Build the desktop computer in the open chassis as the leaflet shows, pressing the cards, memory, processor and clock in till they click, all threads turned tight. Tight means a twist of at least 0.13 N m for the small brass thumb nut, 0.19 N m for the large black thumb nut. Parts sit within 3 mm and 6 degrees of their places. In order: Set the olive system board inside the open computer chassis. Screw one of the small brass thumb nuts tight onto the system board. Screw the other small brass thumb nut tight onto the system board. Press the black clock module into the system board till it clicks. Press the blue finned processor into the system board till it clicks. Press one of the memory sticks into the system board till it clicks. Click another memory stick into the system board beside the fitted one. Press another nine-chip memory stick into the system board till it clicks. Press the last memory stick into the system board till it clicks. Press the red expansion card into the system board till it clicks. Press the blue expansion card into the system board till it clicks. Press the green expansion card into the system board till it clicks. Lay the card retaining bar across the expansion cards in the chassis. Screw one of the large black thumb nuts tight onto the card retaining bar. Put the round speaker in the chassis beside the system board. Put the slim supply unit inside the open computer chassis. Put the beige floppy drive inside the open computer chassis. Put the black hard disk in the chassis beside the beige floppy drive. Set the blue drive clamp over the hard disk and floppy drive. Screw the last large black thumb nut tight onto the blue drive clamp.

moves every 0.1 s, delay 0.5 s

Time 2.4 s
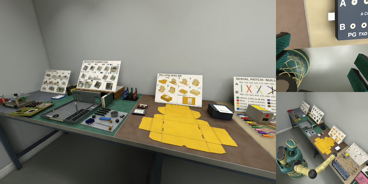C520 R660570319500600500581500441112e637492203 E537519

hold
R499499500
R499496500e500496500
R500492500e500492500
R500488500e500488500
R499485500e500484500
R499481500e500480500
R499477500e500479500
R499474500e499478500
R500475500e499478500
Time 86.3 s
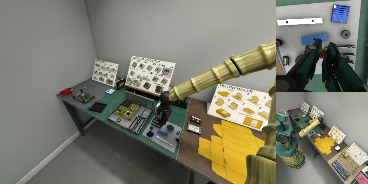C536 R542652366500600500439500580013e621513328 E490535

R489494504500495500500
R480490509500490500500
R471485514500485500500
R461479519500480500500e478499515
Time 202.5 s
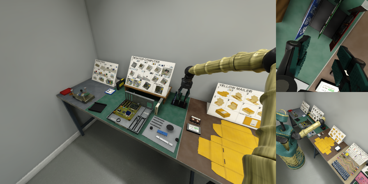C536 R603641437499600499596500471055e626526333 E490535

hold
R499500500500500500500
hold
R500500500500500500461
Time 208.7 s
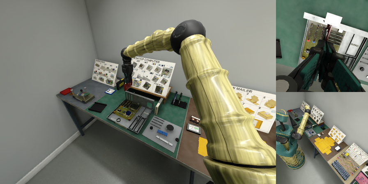C536 R473610443501600500588499453001e541514351 E490535

R499538500
R500536499
R502533500
R502525500e501514505
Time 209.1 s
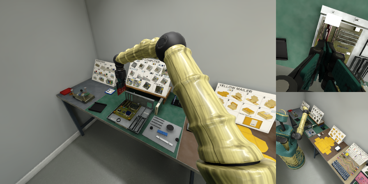C536 R460623443501600500588499453001e530523354 E490535

R501515500
R500506499
hold
hold
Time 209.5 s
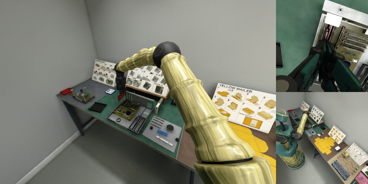C536 R460640443500600500588500453001e528532357 E490535

R500499500
hold
hold
R501501502
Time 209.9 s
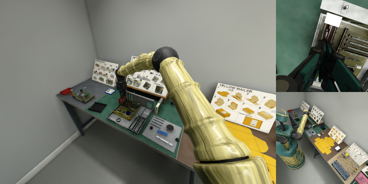C536 R460648443500600500588500453001e528536359 E490535

R503504505
R504508507
R504510507
R503510504
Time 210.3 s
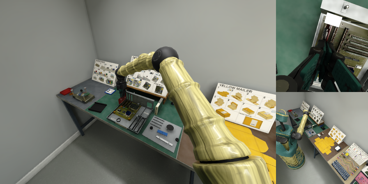C536 R460648443500600500588500453001e528536359 E490535

R501508502
R500508500
R500509499
R500510499
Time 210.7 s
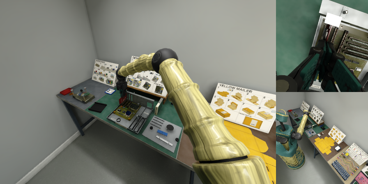C536 R461649445500600500588500453001e528538360 E490535

R500512500
R500512500
hold
R501512500
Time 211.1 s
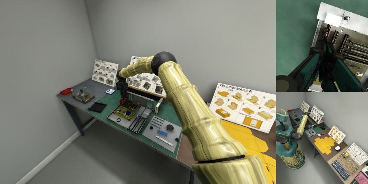C536 R462654446500600500588500453001e527542361 E490535

R501512500498500501500
hold
R501508500
R501504500
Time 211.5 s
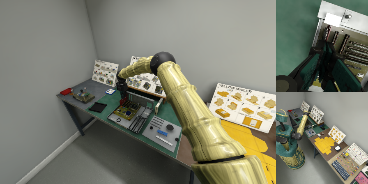C536 R461654446501600502588500453001e526541361 E490535

R501500500
R501496500
R500496499
R499499499
R499504499
R500508500
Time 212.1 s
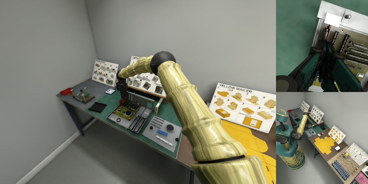C536 R462654446500600501588500453001e527541361 E490535

R500509500e502507502
R500508499
hold
hold
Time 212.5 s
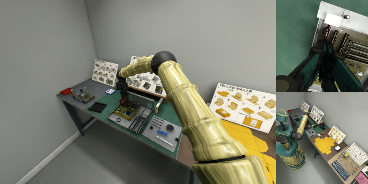C536 R462653446500600500588500453001e527541360 E490535

hold
R500510500
R500514500
R500518499
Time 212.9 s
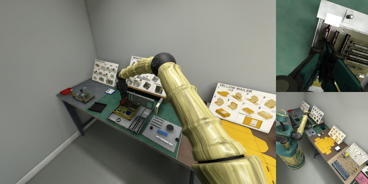C536 R462655446500600500588500453001e527542361 E490535

R500522499
R500526499
R500529500
hold
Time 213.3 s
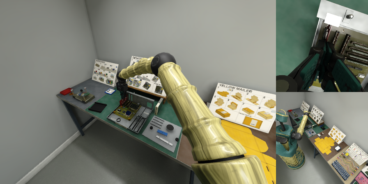C536 R462655446500600500588500453001e527543361 E490535

hold
hold
R499524500
R499519500
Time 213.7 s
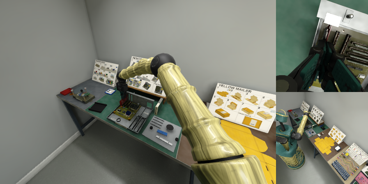C536 R461655447499600501588501453001e527544363 E490535

R499512500
R499505500
R499500500
R499496500
R500495500
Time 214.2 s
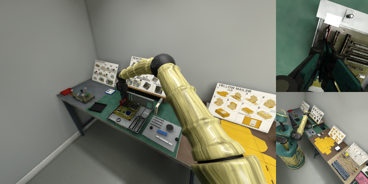C536 R461656447499600501588501453001e527544363 E490535

hold
hold
R500495500500500500510
R500495500500500500507
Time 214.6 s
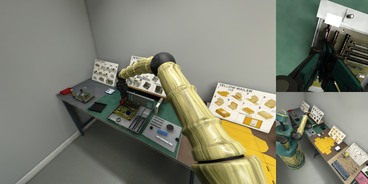C536 R462655446500600500588500453001e527542361 E490535

hold
hold
R500500499
R500494499
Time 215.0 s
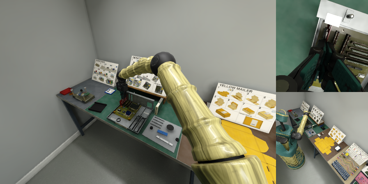C536 R462655445500600500588500453001e527542360 E490535

R500484499e506493499
R500474500e506487497
R500473500e505486496
R499480499e502489496
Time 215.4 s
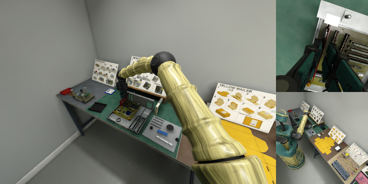C536 R462654446500600500588500453013e527541360 E490535

R499490499
hold
R500500500
hold
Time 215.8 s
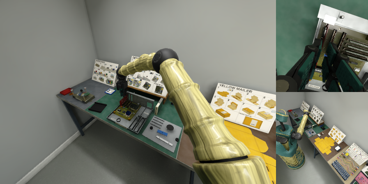C536 R462646446500600500588500453013e528538360 E490535

hold
R500495499
R501490499500500500540
R509483500500500500540
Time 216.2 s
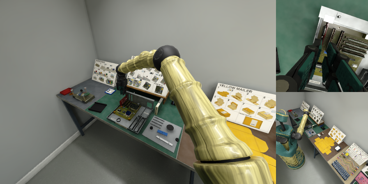C536 R462642445500600500588500453013e529534359 E490535

R519481499500500500540
R535482499500500500526
R550486499
R557487499e545480494
